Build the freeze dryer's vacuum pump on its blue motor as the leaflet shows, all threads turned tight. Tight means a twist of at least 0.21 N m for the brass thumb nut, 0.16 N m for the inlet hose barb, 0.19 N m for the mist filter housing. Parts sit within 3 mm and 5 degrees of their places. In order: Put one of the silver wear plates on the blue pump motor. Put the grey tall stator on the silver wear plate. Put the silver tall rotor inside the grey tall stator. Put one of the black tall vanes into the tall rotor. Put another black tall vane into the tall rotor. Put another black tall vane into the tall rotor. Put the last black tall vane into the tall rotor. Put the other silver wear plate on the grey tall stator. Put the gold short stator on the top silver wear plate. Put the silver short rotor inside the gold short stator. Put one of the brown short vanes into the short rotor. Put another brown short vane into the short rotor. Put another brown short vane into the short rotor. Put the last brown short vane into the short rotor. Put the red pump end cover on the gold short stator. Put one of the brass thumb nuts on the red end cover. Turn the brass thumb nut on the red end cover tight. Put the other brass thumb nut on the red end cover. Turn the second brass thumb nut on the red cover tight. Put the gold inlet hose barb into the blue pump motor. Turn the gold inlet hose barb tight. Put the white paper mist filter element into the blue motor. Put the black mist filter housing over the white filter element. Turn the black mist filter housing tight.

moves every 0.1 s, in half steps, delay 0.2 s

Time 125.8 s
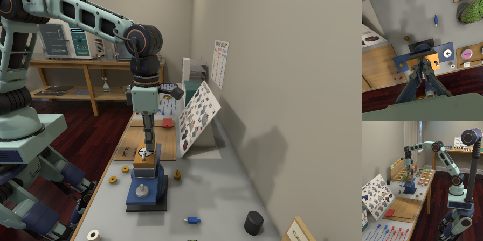C528 R480576354499600500505500400003e399487379

R498508499
R498506501
hold
R500502500
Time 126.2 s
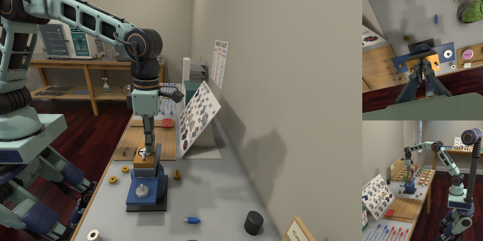C528 R480577354499600500505500400003e399487378

hold
hold
R498500501500500500510
R498500501500500500507
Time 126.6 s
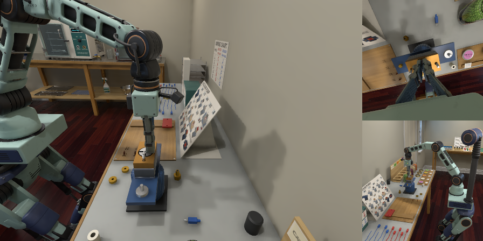C528 R480578354499600500505500400003e399487378

hold
hold
R502492499
R502480499
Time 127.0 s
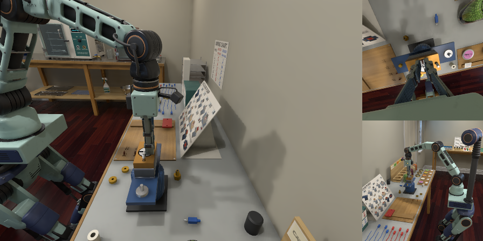C528 R480578354499600500505500400013e399487378

R499462502500502500500
R495444506500504500500
R491444519500512500500
R482462543500526500500
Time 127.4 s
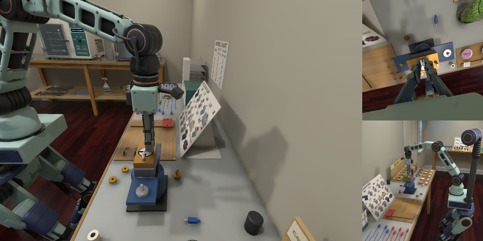C528 R480574354499600500504500400013e398486379

R471484570500544500500
R459500590500558500500
R452516603500568500500
R450534603502576499500
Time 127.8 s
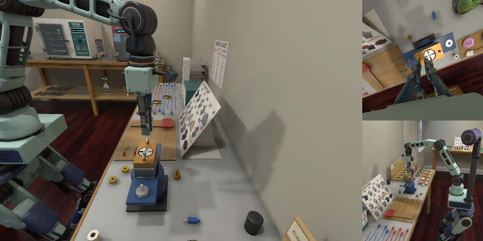C528 R476565363500600500484500401013e392481384

R452556594502578501506
R452574582501578502500
R457586570500576500500
R459596559502572499500
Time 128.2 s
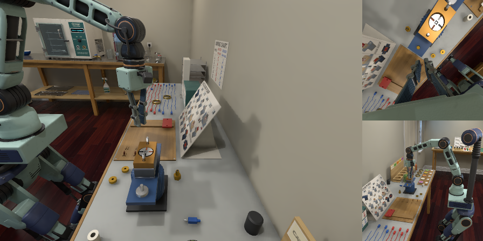C528 R465573384500600500435500424014e382476393

R461600552502568501500
R466598546500564500500
R474590537500550500500
R484576522502530499500
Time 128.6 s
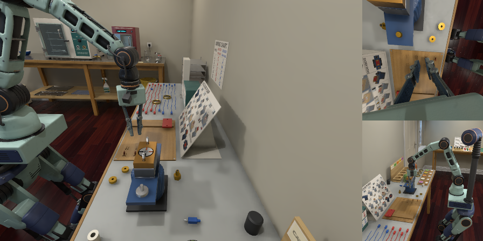C528 R456593398499600500405499469019e382476399

R492558509502514499500
R497538503
R499520502500502500500
R500506500
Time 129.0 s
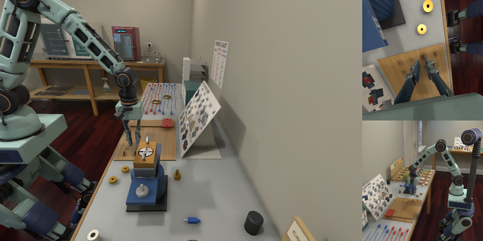C528 R451610403499600500400499495019e388480403

hold
hold
R500508500
R500518500
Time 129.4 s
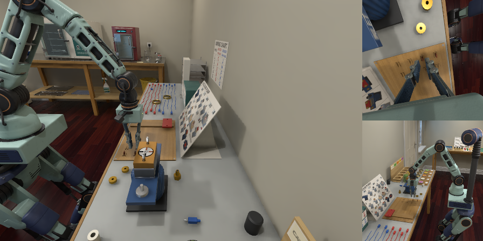C528 R451613403499600500400499496019e390481404

R500528500
R500532500
R498526501
R500516500
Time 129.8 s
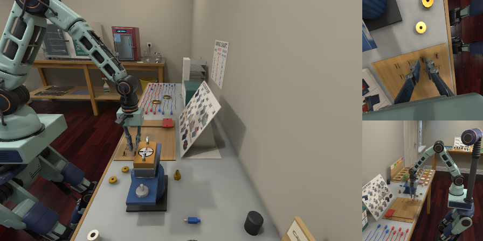C528 R451617403499600500400499496019e392482404

R500508500
R500504500499500498481
hold
hold
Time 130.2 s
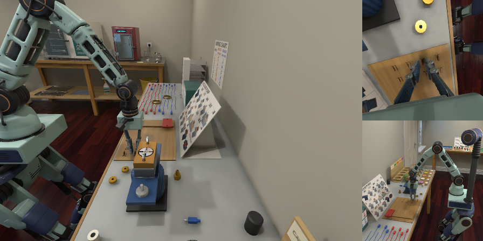C528 R451621403499600500400499495019e395484405

hold
hold
hold
R501498502
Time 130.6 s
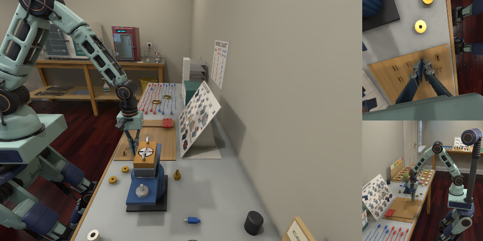C528 R451621403500600500400500496003e395484405

R501490502
R500480500
R501462498
R501444498501496502500
R503420491501486502500
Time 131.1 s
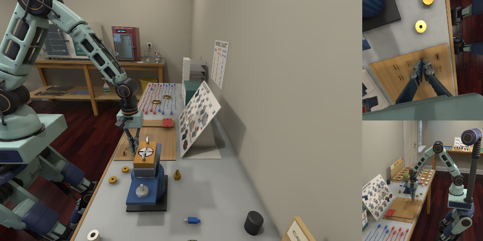C528 R451618404500600500400500495003e393483405

R508404479500474500500
R515396462500458500500
R520398448499442502500
R522398443499432502500
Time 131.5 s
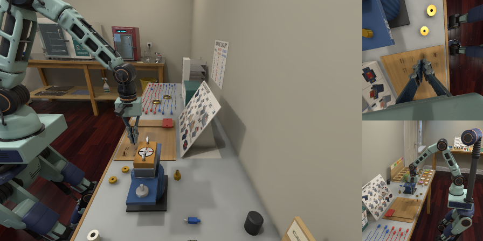C528 R452602401500600501401501485003e384477401

R522402441501430502500
R527408433500428500500
R531420424500426500500
R536434412498422501500
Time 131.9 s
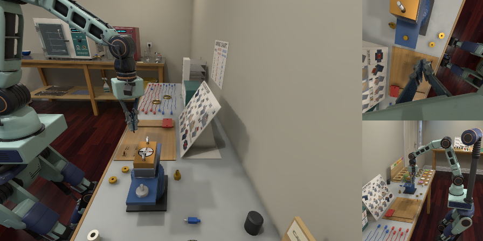C528 R457579389500600500420500441003e377473395

R540452404498426501500
R542470405498432501500
R539486409498438501500
R531506425500450500500
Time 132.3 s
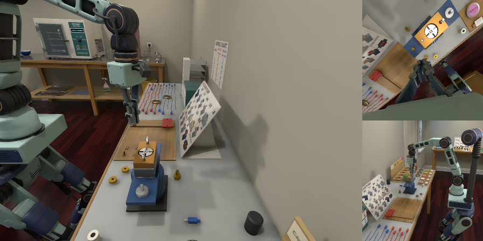C528 R465564371500600500463500407003e381475388

R523522445500464500500
R514540471498482499500
R507548488498492499500
R501540498
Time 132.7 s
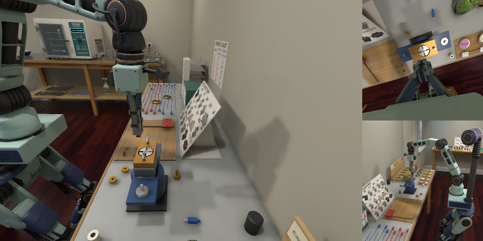C528 R472564355499600501501501400003e390481381

R499528498
R500512500
hold
hold
